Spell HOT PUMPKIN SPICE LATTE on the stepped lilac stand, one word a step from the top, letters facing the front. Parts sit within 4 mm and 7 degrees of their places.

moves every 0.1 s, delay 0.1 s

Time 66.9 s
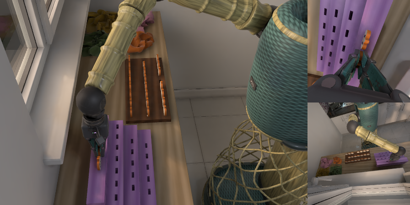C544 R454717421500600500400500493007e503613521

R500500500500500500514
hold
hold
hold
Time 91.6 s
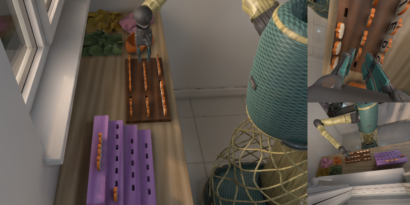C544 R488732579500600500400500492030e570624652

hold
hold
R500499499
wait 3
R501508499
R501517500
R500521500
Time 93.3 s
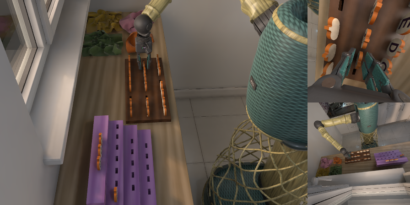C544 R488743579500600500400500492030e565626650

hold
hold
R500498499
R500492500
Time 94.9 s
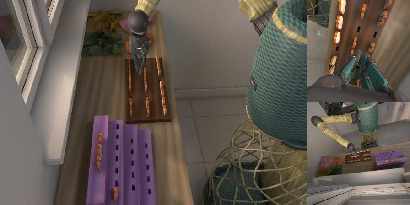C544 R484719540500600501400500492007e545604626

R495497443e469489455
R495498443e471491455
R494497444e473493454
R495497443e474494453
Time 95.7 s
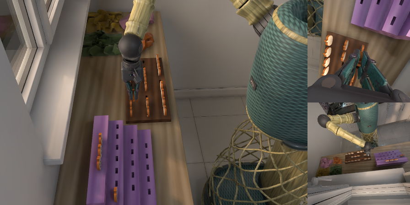C544 R479717491501600500400501492007e520596585

R495497444e484502453
R495498444e485503452
R495497444e487505452
R495497443500501501500e489506452
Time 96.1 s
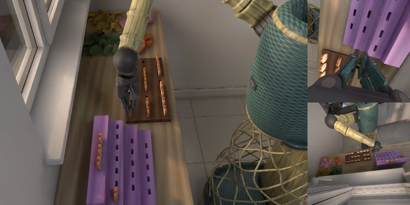C544 R477716467501600500400501492007e513597564

R495497444e491507452
R495498444e493508453
R495498444e495509453
R495497444e496510453
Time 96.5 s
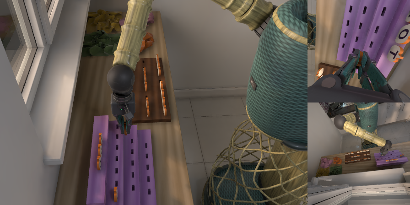C544 R475715445501600501400501493007e508600543

R495497444e497512453
R495498443e499514452
R495500444e501516452
R495503447e502518454
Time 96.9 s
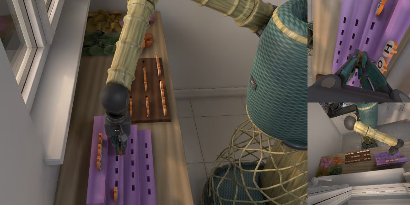C544 R472714418501600501400501493007e507605521

R496507453e502520458
R496511466
R497513481
R498511493
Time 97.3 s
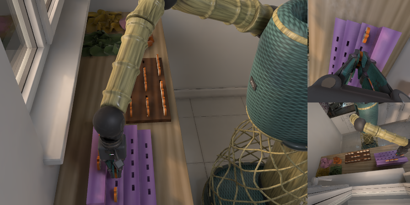C544 R470717398501600501400501493007e507614503

R500507499
hold
R500501500
hold
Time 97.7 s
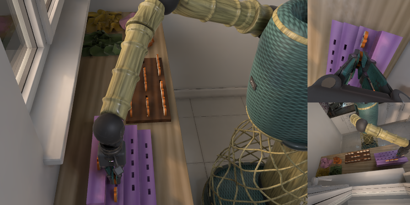C544 R470720396500600500400500493007e507616501

hold
R500500501
hold
R500500500
hold
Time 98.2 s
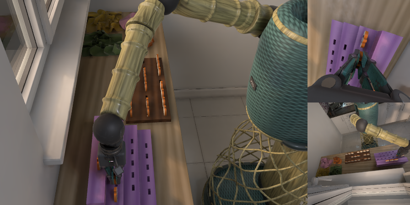C544 R470720396500600500400500493007e507616501

hold
R500501501
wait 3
R501500499
R501502499
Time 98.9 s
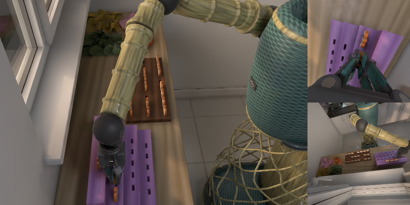C544 R470720396500600500400500493007e507616501

R501504499
R501505499
R500505499
R500505500
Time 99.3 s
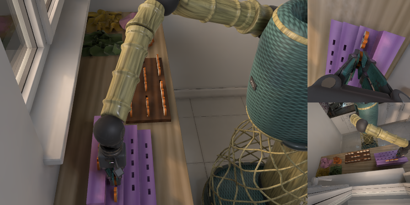C544 R470722396500600500400500493007e507617500

R500504500
R500504500
R501505500
R501505500e498505502
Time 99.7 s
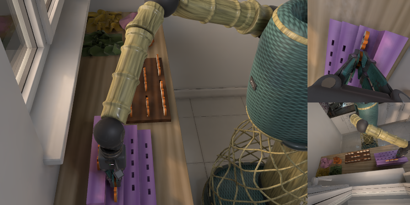C544 R470724396500600500400500493007e507618500

R500503500
hold
hold
hold
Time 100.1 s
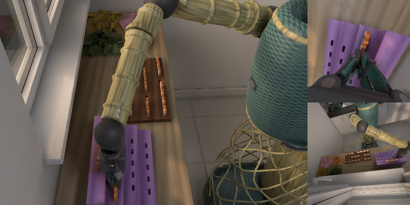C544 R470726396500600500400500493007e506619500

R501500500500500500514
hold
R500500500
hold
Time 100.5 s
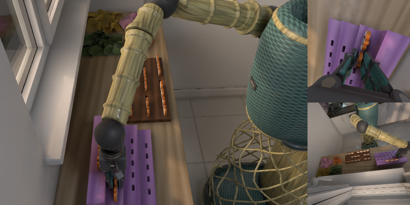C544 R470726396500600500400500493021e506619500

R500495500
R500485500
R501476504
R502473511e502482515
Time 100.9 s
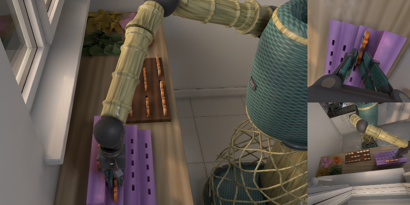C544 R470722396500600500400500493021e507617500

R503478524500500500509e499482527
R504486540e498480539
R506495551e498480546
R506499554e499482548
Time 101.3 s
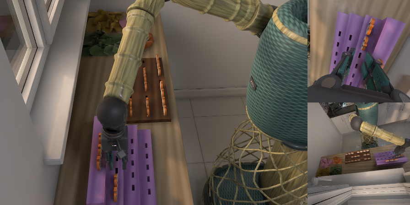C544 R471714406500600500400500493030e507609511

R506503555e499486548
R506504554e501488547
R507504554e503489546
R506504554e504490546
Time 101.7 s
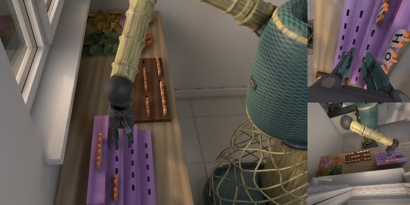C544 R475715432500600500400500493030e507602532

R506504554e505491546
R506505554e507493546
R507504553e509494546
R507504553e510495546
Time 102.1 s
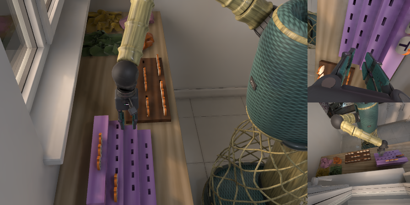C544 R478717456500600500400500493030e510598552

R506503553e511496546
R506504554e513497546
R506504554500499499500e515498547
R506504553e516500546
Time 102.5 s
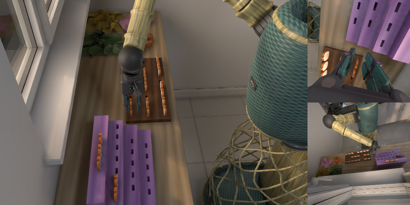C544 R481719479500600500400500493030e515596572

R506504553e518501545
R507504553e520502546
R506504553e521504546
R507504554e523506545
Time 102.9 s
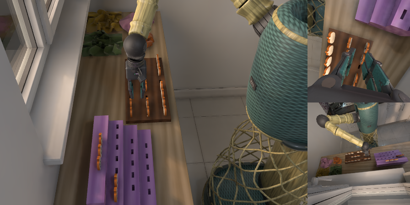C544 R484720502500600499400500492030e523597593

R506504554e525507545
R506504553e527509544
R506504552e529510543
R506505553e530512542
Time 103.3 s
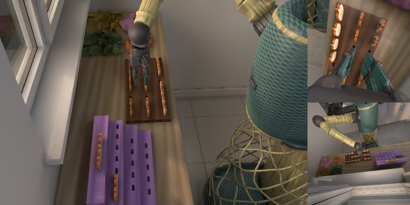C544 R487722526500600499400500492030e535600613

R506507551e530514540
R505512547e527516535
R504514537e520515526
R502515524e509511514
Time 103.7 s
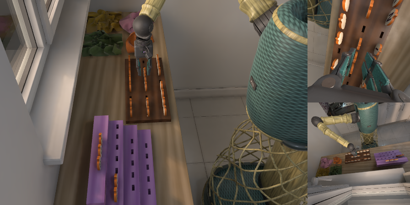C544 R489727547500600499400500492030e548607631

R501512511e502506505
R500507503
R500502500
R500500499
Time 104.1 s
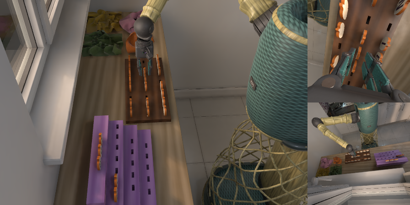C544 R490731552500600500400500492030e551611635

R500500499
hold
hold
R501509499
R501518499
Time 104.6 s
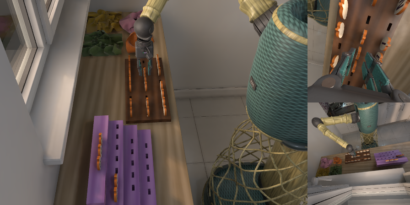C544 R490731552500600500400500492030e551610634

R501523499e490509497
R501522500e490510497
R501517500e492507498
R500510500
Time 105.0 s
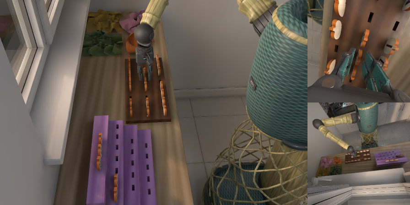C544 R490740551500600500400500492030e546613633

R500504499
R500501499
hold
R500500500500500500470
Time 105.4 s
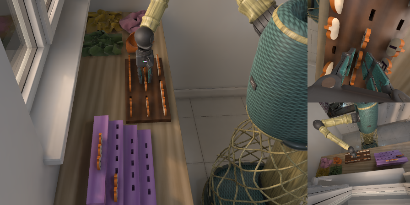C544 R490743551500600500400500492030e545614632

hold
hold
R501499499
hold
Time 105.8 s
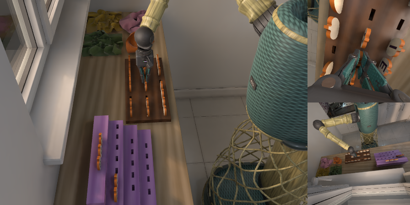C544 R490743551500600500400500492007e545614632

hold
R500496500
R500489500
R500477498
R500463495e514487504
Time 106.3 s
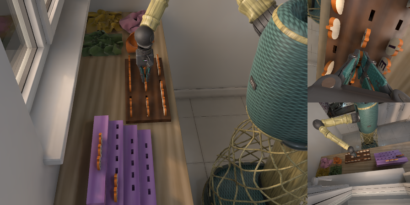C544 R490741551500600500400500492007e546613633

R499458485e509484498
R497462470e495480483
R494472457e481477469
R492482449e473480461
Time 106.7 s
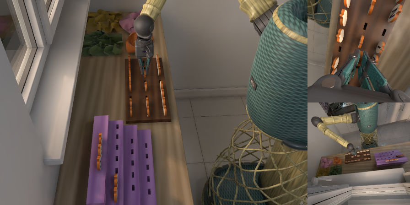C544 R489725545500600500400500492007e548606630

R492490446e469485458
R493494445e469488456
R493496445e470491455
R492497445e472493454
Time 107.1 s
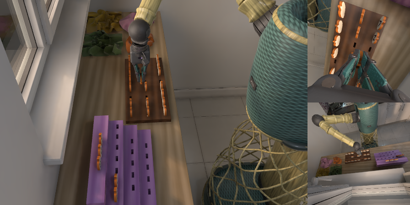C544 R486719522501600501400501492007e535598612

R492497445e474495454
R492497445e476496454
R493497445e478498454
R492497445e480499454
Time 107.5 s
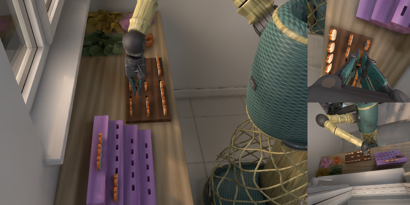C544 R482718499501600500400501492007e523596591

R492497446e482501454
R492497446500501501500e484502454
R492497445e485504454
R492497445e487504454
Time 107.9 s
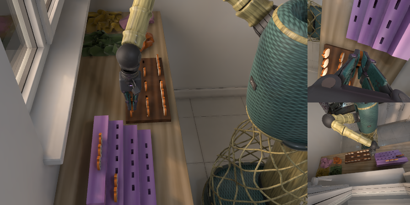C544 R479717475501600501400501493007e515596571

R492497445e489505454
R492497445e491506454
R493496446e492508455
R493497446e493509455
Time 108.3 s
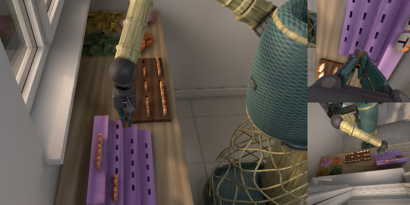C544 R475715451501600501400501493007e510598550

R492497445e495511454
R492499446e496513454
R493501447e497515455
R493504450e498516456
